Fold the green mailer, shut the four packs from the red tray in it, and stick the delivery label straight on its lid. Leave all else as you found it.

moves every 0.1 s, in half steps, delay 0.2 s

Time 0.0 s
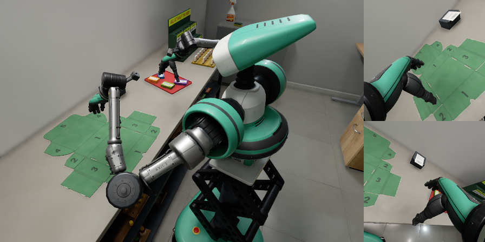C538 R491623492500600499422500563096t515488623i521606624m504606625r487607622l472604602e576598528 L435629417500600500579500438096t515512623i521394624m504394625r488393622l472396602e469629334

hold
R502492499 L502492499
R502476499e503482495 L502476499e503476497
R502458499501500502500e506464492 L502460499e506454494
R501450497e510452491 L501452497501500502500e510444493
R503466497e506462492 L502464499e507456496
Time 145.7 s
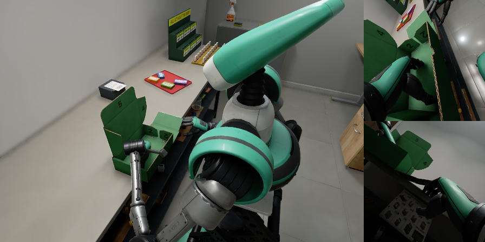C538 R509686462415553500447415500045t515517625i521577626m504576625r487577622l472579609e627651424 L467681403489599502491501400096t516510622i521394624m504393625r487393622l472396602e488649299

R466434455500458497500
R463438464503452492500
R461442474507446485500 Lm501507502
R459448486512446478500e450450680
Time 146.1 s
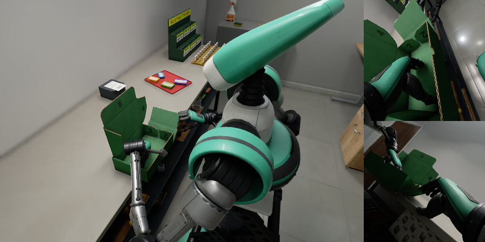C538 R503671452419554477448416485045t515517625i521576625m504577625r487577622l472579609e628648444 L467681403489599502491501400096t516510622i521394624m504393625r487393622l472396602e487649299

R456454495515448475500i501502500e426434678
R453460500521452472500
R455464504523454472500i501503500
R460472507526462475500
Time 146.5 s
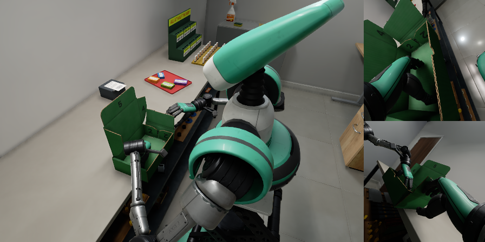C538 R496662448442568455447427457044t515517625i521575625m504577625r487577622l472579609e614635480 L467681403489599502491501400096t516510622i521394624m504394625r487393622l472396602e487649299

R467478509526468478500e415464556
R474482508522474482500e431502524
R483488505512486489500i499502500e457514507
Ri499499500
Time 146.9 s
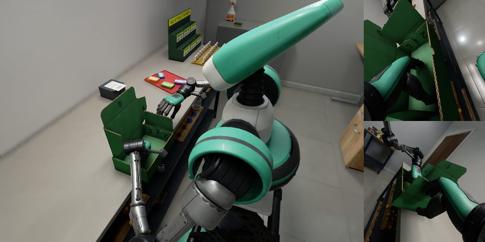C538 R490657449468585457451447431045t515517625i522578625m504576625r487577622l472579609e596627494 L467681403489599502491501400096t516510622i521394624m504394625r487393622l472396602e487649299

hold
Lm501507503
hold
Rm500502501
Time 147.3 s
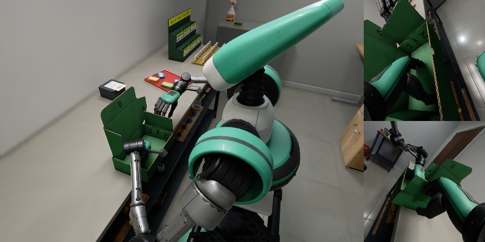C538 R489656449473587459452450428045t515517625i521577625m504576625r487577622l472579609e594628494 L467681403489599502491501400096t516510622i521394624m504394625r487393622l472396602e487649299

R496498498
hold
Lt501498501
hold
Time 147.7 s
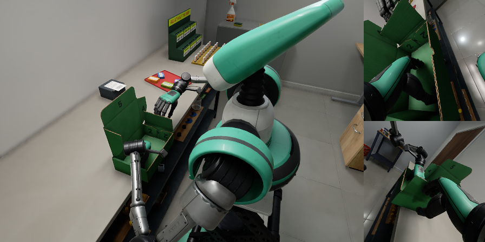C538 R489656449472587459452450428045t515517625i521577625m504577626r487577622l472579609e594628494 L467681403489599503491502400096t516511622i521394624m504394626r487393622l472396602e488649299

Rm500501500 Lm502506501
Lt501498500
Rm500501499
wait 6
Rm501501501
hold
hold
hold
hold
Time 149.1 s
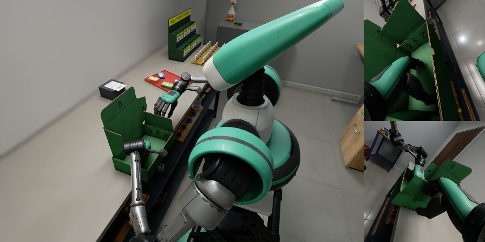C538 R489656449472587459452450428046t515517625i521577625m504577626r487577622l472579609e594628494 L467681403489599502491501400096t516510622i521394624m504394625r487393622l472396602e488649299

Rm499500500
Lm502506503
hold
hold
hold
Lm501506502
hold
Lm501506501
Rm500500499
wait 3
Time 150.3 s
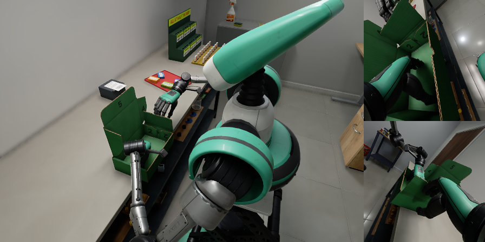C538 R489656449472587459452450428045t515517625i521577625m504576625r487577622l472579609e594628494 L467681403489599502491501400096t516510622i521394624m504394625r487393622l472396602e488649299

Rm500501501
hold
hold
Lm502506502
hold
hold
hold
hold
Rm501501500
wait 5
Rm499500500 Lm502507502
R494496494504498499500
R485484478514494492500
R475476465522490485500 Lt500498501
R471486458524490485500
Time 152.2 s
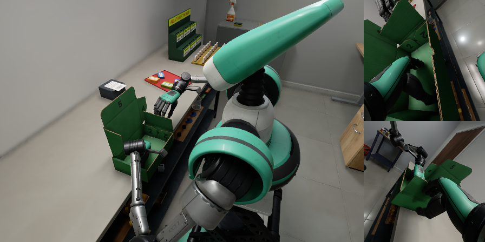C538 R488655448473588460452452426045t515517625i521577625m504576625r487577622l472579609e591627495 L467681403489599502491501400096t516510622i521394624m504394625r487393622l472396602e488649299

R473506457522490488500
R478522463520490489500m500502501
R484530471520492489500m500501500
R488536484520494489500 Lm502506503
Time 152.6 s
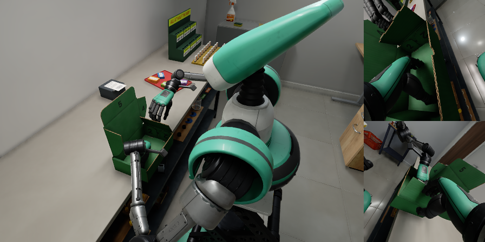C538 R484654440485595474455470416044t515517625i521575625m504577625r487577622l472579609e577631495 L467681404489599502492501400096t516511622i521394624m504394625r487393622l472396602e488649299

R490540490520494489500
R492540491520494489500
R490542490521494491500i501500500
R493546493519494491500
